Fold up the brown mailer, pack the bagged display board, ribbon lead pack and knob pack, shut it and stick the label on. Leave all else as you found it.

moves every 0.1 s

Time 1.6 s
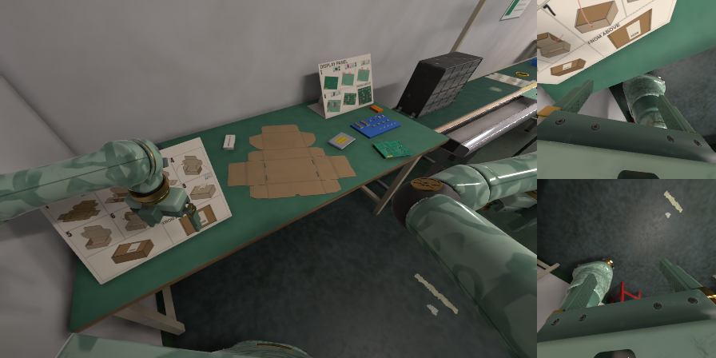C547 R632607315500600501600500490110e563566300 L439612316500600499600500490110e376557281

hold
B501499501
B503496503
R500500500 B505492505
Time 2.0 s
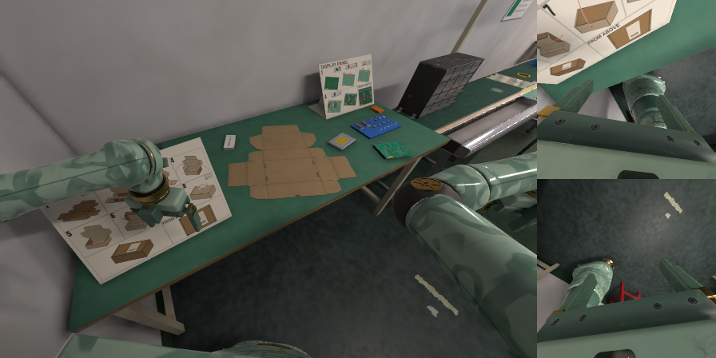C547 R632606315501600501600499490110e563566299 L439612316500600499600500490110e376557282

B507487508
B510483511
L501499499 B513479513
B516475516
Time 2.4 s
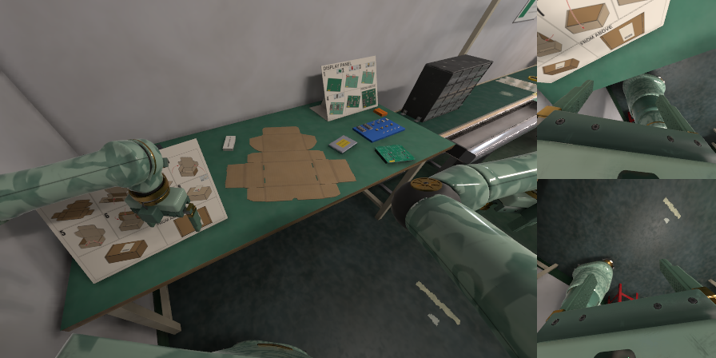C547 R632607315501600501600499490110e562566299 L439612316500600499600500490110e375557282

B518471518
B520468520
B522465523
B524462525
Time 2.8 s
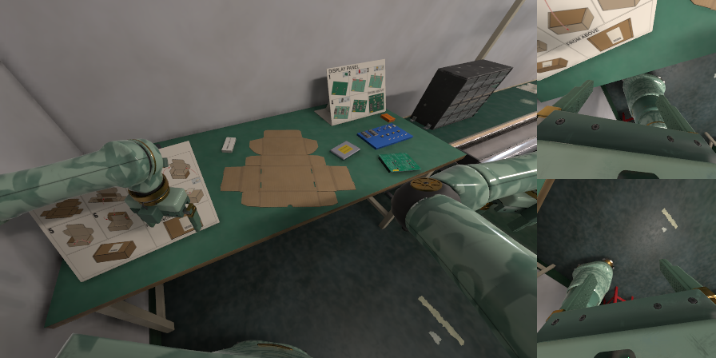C547 R632607315501600501600500490110e563566300 L439612316500600499600500490110e376557282

B526459526
B527456527
B529454529
B530453530
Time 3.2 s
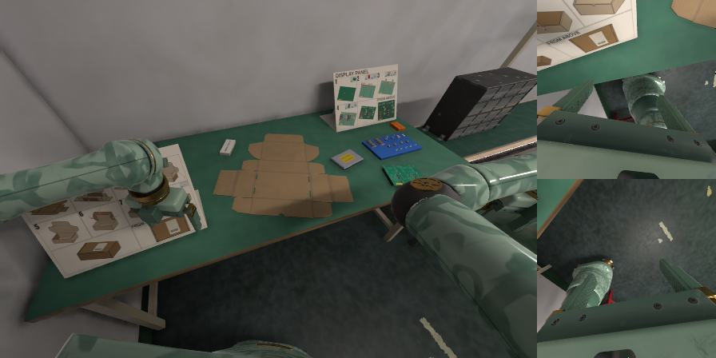C547 R632607315500600501600500490110e561566298 L439612316500600499600500490110e374557282

B530453531
B531452531
B532451531
B532450532
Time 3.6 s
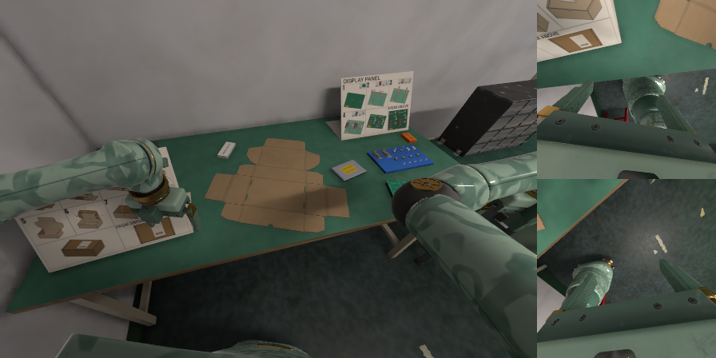C547 R632607315500600501600500490110e561566298 L439612316500600499600500490110e374557282

B531450532
B531451531
B530453530
B529454529
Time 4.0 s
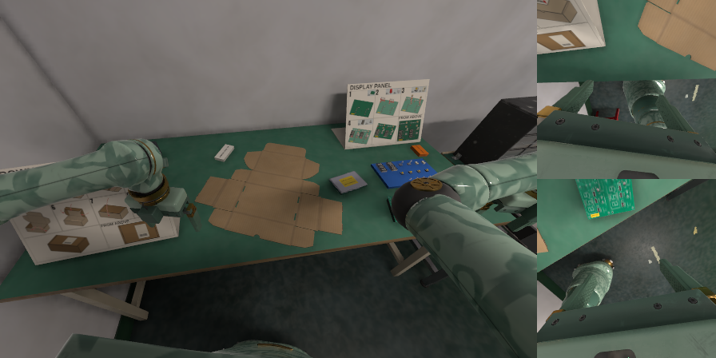C547 R632607315500600500600500490110e561566298 L439612316500600499600500490110e374557281

B528456529
B527458527
B525460525
B524463524
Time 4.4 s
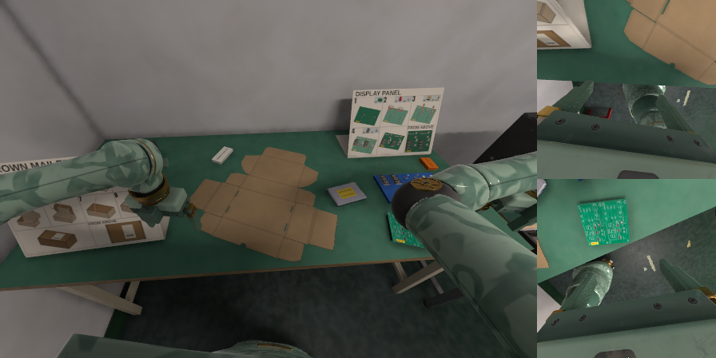C547 R632607315500600500600500490110e561566298 L439612316500600499600500490110e374557281

B522466522
B519469520
B517473517
B515476515
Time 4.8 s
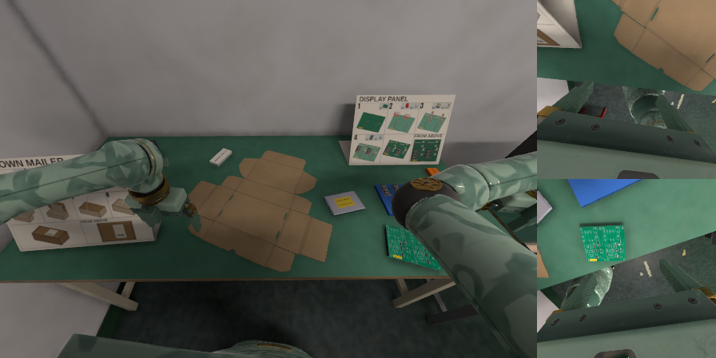C547 R632607315500600500600500490110e563566300 L439612316500600499600500490110e376557281

B512480512
B509485510
B507489507
B504493504
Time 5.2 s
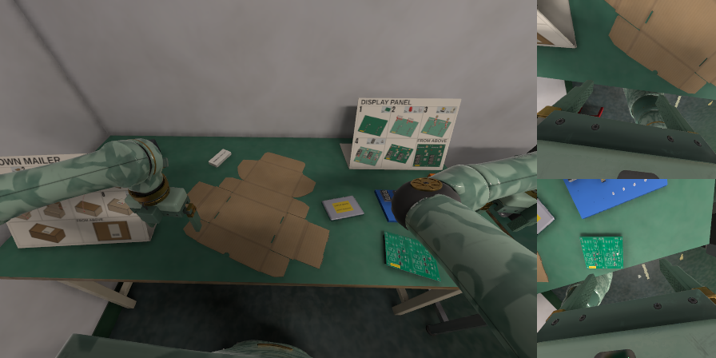C547 R632607315500600500600500490110e562566299 L439612316500600499600500490110e375557281

hold
hold
hold
hold
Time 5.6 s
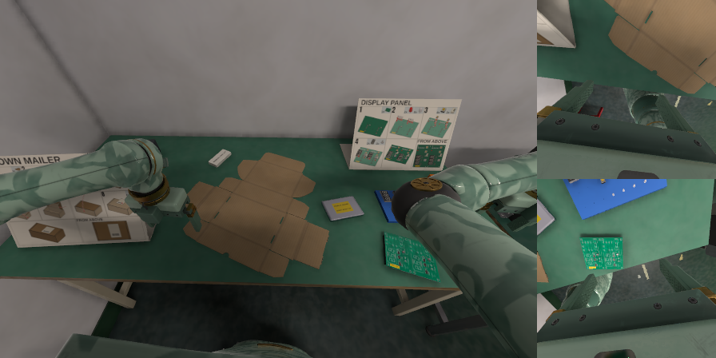C547 R632607315501600501600500490110e563566300 L439612316500600499600500490110e376557281

hold
hold
R501499497499500499500
R505500492496499497500
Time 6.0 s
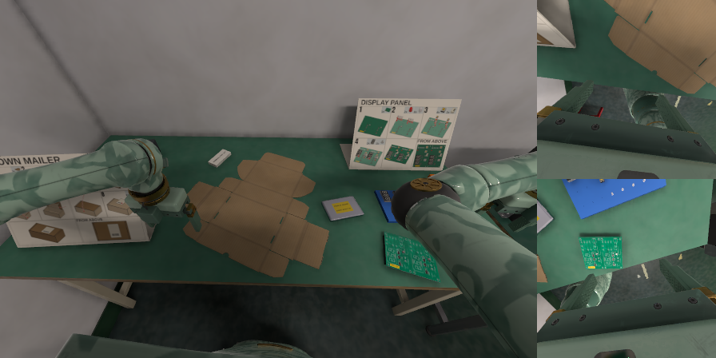C547 R633607315502600499600498490110e563566299 L439612316500600499600500490110e376557281

R511500486491499495500
R516499479486498492500
R521495472482497489500
R525491466478496486500
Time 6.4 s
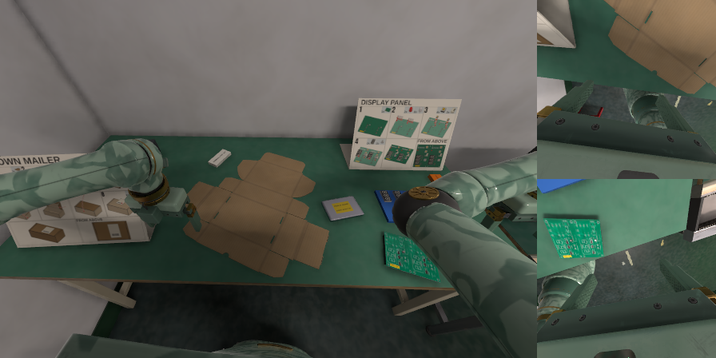C547 R640606305515596478599484496110e564570298 L439612316500600499600500490110e376557281

R529484462473495483500
R532476460468494480500e507525486
R533465462464493477500e508528483
R531452468459491475500e508530480
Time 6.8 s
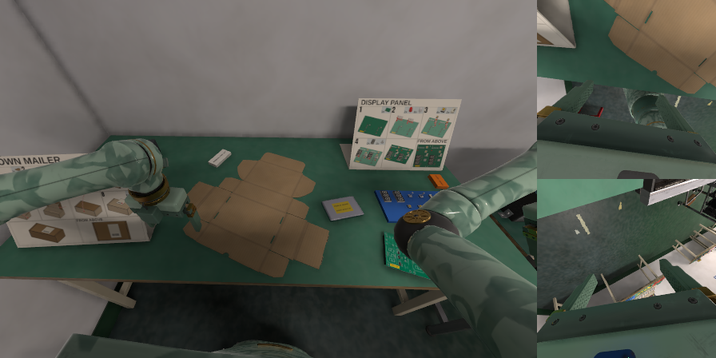C547 R654594289545567440589458519110e567579293 L439612316500600499600500490110e376557281

R526440478454490473500
R518431494450489470500
R506426515446487468500
R490427538443485466500
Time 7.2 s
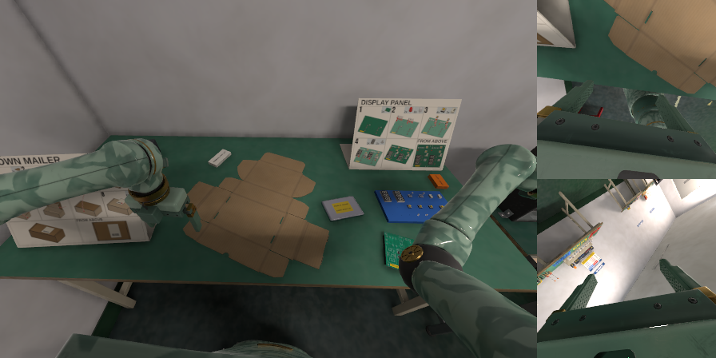C547 R659564290570488429560457567110e571592282 L439612316500600499600500490110e376557281

R470436561440484465500
R447451580438485463500
R424471590437486460500
R404493589438489458500
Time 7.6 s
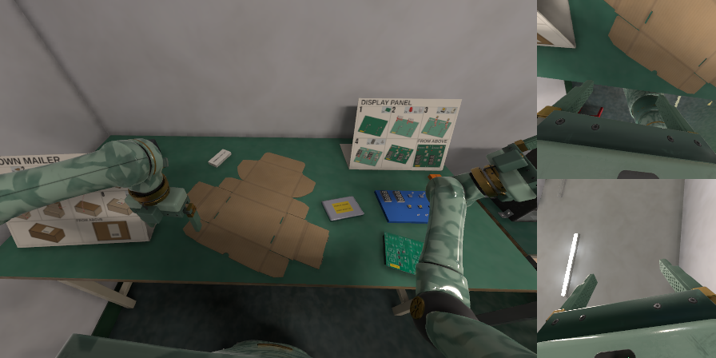C547 R634547323549413491532509594110e575604266 L439612316500600499600500490110e376557281

R385513577443493455500e524519446
R370530557450497450500e530513444
R359546531458498446500e533506443
R354560503466498445500e535499444
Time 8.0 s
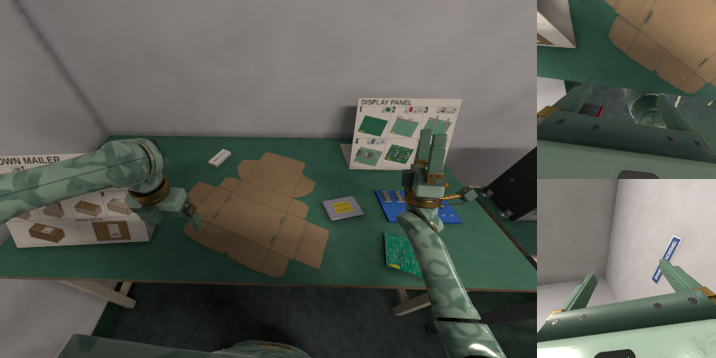C547 R578561343483418555549541577110e585610244 L439612316500600499600500490110e376557281

R358569477473495448500e536492449
R372569460477490456500e533488461
R393558458478485469500e527487480
R415541470475484483500e520489503
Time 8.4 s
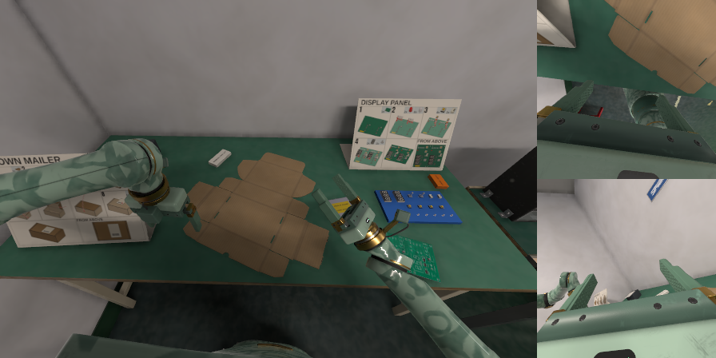C547 R528587329439461569559536572110e596607228 L439612316500600499600500490110e376557282

R430527488469484496500
R438517502462483505500
R442511508458483508500
R444510505457484506500
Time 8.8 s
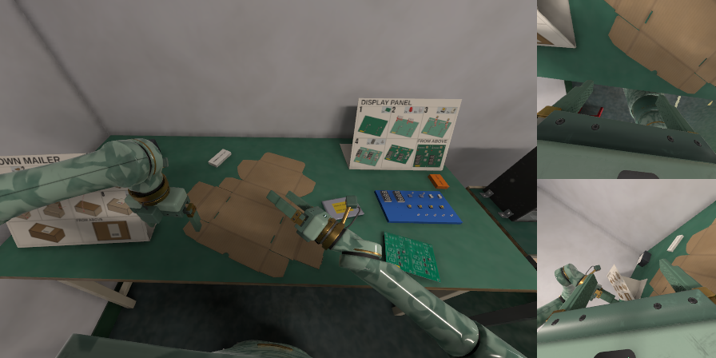C547 R505594329426490567543570557110e597605242 L439612316500600499600500490110e376557281

R448513496458485501500
R454516486459486496500
R462520478461488491500e495472554
R472523473464490486500e496467552
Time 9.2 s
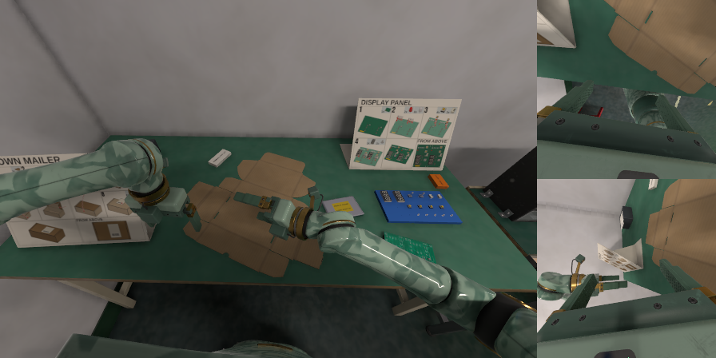C547 R484603323416533544541591511110e594597264 L439612316500600499600500490110e376557281

R485525471467492481500e495464548
R497525470471494478500e494464543
R507523470475496475500e494463539
R517521473478498474500e493462534
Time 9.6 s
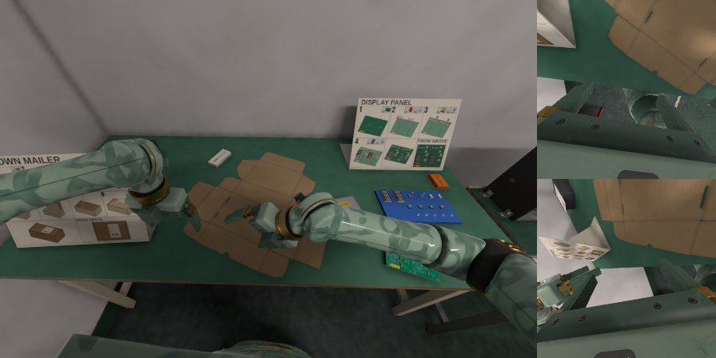C547 R484614311432571518568571481110e592583281 L439612316500600499600500490110e376557281

R525518478482500473500e493462529
R530515483486502473500e493464525
R533511487489503474500e493466522
R534507490491503476500e494468518
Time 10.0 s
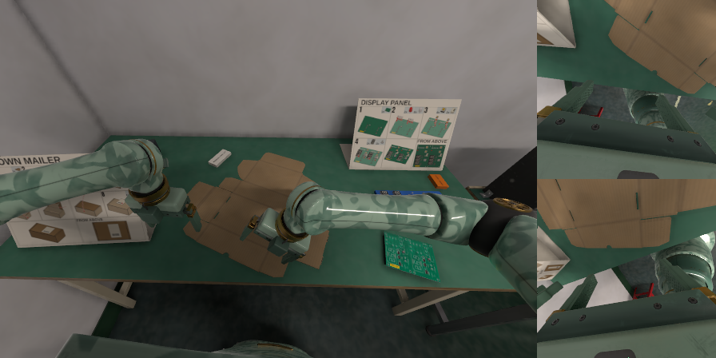C547 R497621305463593505587536468110e590569291 L439612316500600499600500490110e376557281

R534503493493503478500
R532500496496504480500
R528498497497504483500
R524497498498503486500
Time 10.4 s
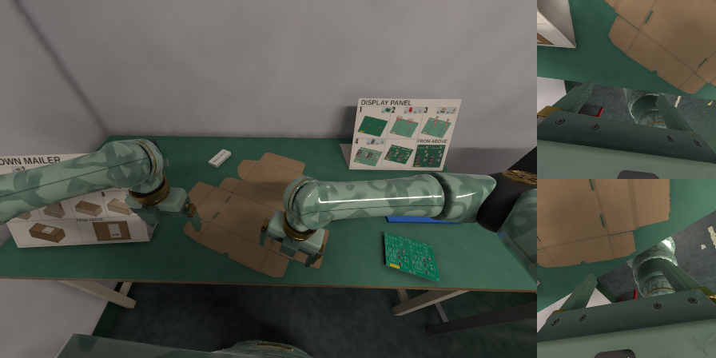C547 R510621303489599501592511461110e588559296 L439612316500600499600500490110e376557281

R519497500499502488500
R514497500499502491500
R509497500499501495500
R504498499500500498500
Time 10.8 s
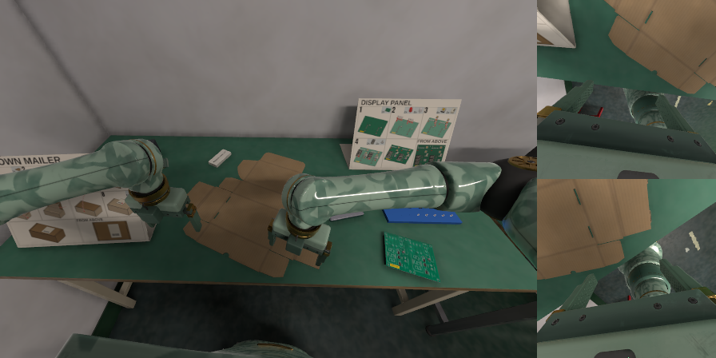C547 R516620303500600500591500459110e587553298 L439612316500600499600500490110e376557281

R501499499
hold
hold
R500501500 L500501500
R500506500e498497504 L500506500e499503502
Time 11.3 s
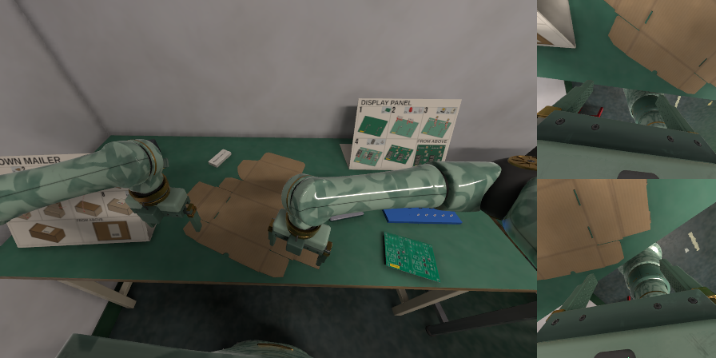C547 R516621303500600500591500459110e587553298 L439612316500600499600500490110e376558281

R500514499e496497508 L500514500e499509504
R500522499499500500500e495501510 L500522500e498516504
R499526500e494505510 L500527500e499520504
R500525500e495508509 L500526499e499521504
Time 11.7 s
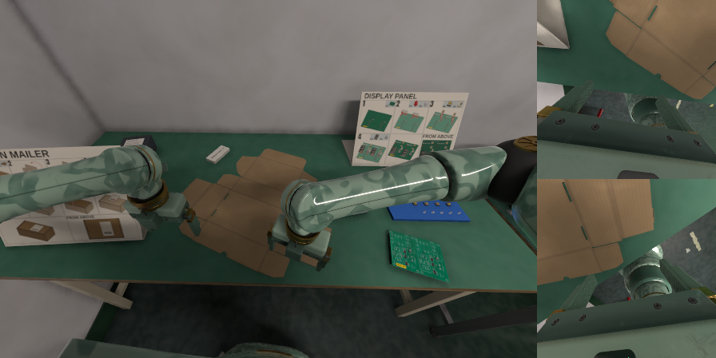C547 R515622300500600499591500459110e585545299 L439614313500600499600500490110e375555280

R500523500e495509509 L500523500500500500500e499521504
R500521500e495508509 L500521499e499520504
R500518500e494504509 L500518499e498518504
R500511499e494498508 L500511500e498514503
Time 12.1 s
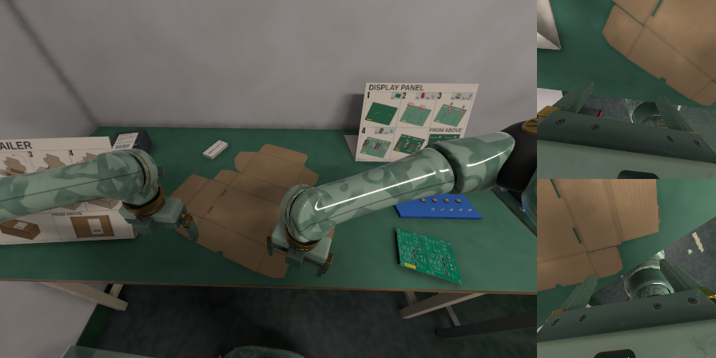C547 R515621297500600500591500459110e582538299 L438613309500600499600500490110e374553278

R500503499e495493504
L500499499
hold
R500501499500500500500
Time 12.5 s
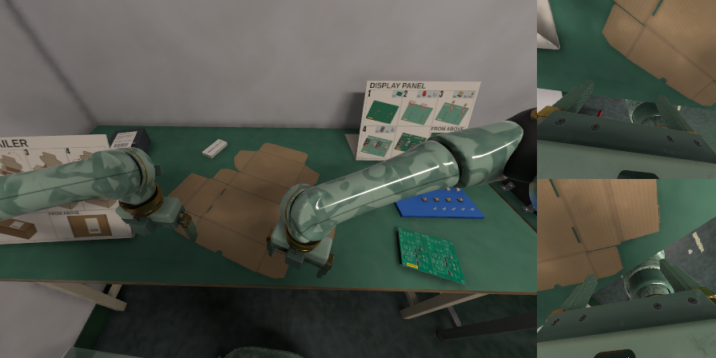C547 R515620297500600500591500459110e581535300 L438612309500600499600500490110e373554278

hold
R500500500500500500460 L496502507500502500463
R500500500501500500460 L486507524500508500500
R500500500501500500460 L477511540500513500460
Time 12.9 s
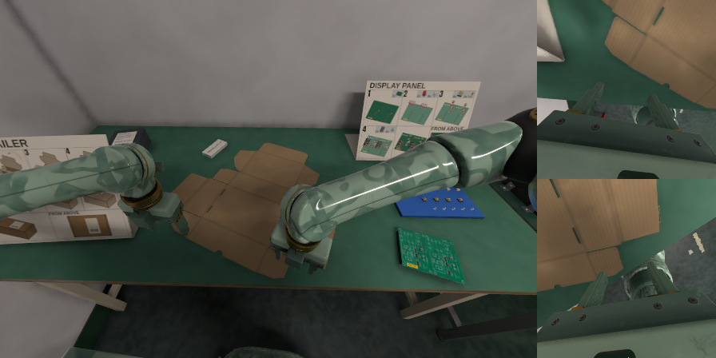C547 R515620297500600501591500459070e581535300 L434614316500600499598500483068e373554278

R500500500500500500460 L474513546501514500460
R500500500500500500460 L473513547501515500460
R500500500500500500463 L473512546501515500462
L477510539501512500500
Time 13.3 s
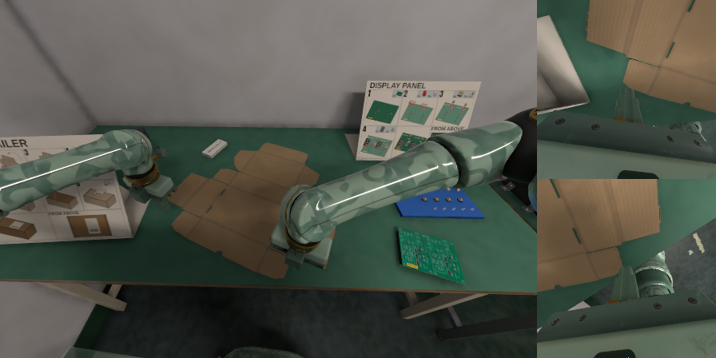C547 R515620297500600500591500459000e581535300 L423619335500600499593499462000e376557280

L487506522501507500500
L496502507
hold
hold
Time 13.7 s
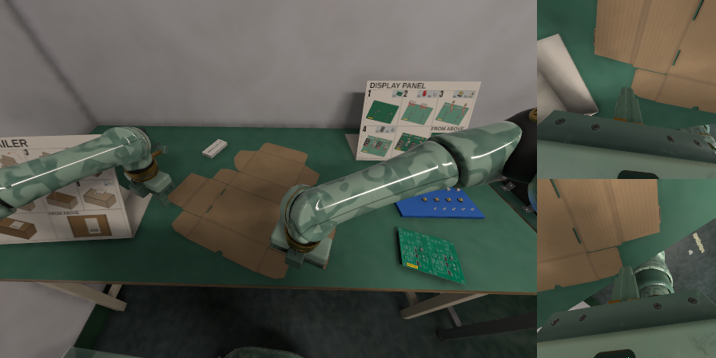C547 R515620297500600500591500459000e581535300 L421620339501600499591499459000e377558282

hold
R502514500 L500514500
R503529500 L500528501
R503535501500499500500 L501535501
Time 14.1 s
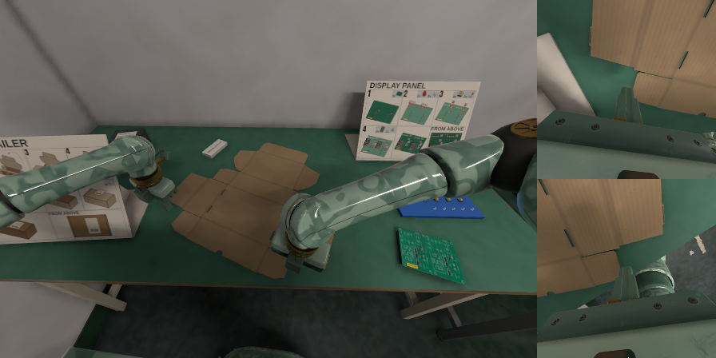C547 R516628297500600500591500459000e580540300 L421628339500600500591499459000e378561282

R504533501 L500533501
R502525500 L500525500
R501516499 L500515499
R500508500 L500507500
